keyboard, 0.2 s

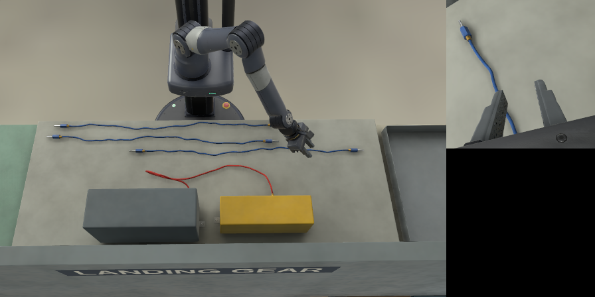R 365 1459 696, 62 76 -20, -30 -1 -95, 36. Base. Camera 1547, 1 90 43, 100 -1 0

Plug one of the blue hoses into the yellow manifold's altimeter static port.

> d43 f4 w14 i1 q6 l4
